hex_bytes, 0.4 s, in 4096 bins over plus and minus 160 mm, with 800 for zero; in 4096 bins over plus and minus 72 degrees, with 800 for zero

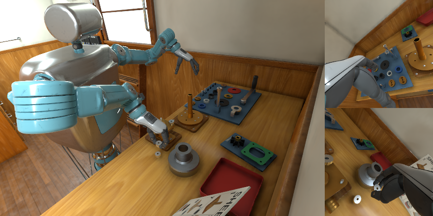R -56 452 467, 0 100 1, 86 0 -51, 15, tips 15 31 124, 24 60 125, 5 61 125. L 104 355 918, 0 100 0, -95 0 31, 96, tips 15 12 123, 21 -106 124, 4 -106 125. Base. Camera 1397, -5 54 84, 100 9 0

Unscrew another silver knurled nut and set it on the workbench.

5A09349A97F8801D01FFF8008008007F67E77FB800800800800800800800800800000800800800800800800800800800800800800
